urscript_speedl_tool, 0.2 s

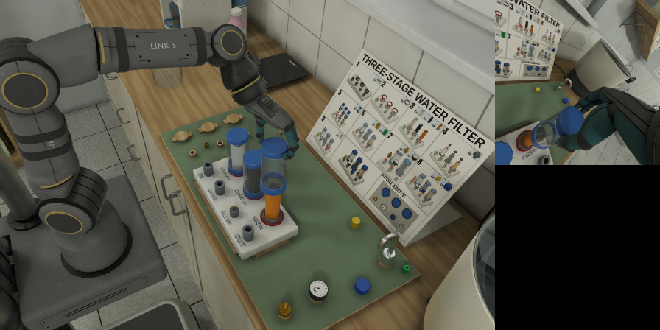R 52 545 572, 1 100 -1, 82 -1 -58, 48, tips 12 7 105, 18 68 105, 3 68 105. Base. Camera 822, 0 72 69, 100 1 0

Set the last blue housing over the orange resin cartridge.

speedl(in_tool([0.008, 0.008, 0.012, 0.06, 0.01, 0.00]), a=5)
rq_move(148)
set_thumb([0.000, 0.000, 0.000])
set_index([0.000, 0.000, 0.000])
set_middle([0.000, 0.000, 0.000])
set_base([0.000, 0.000, 0.00])
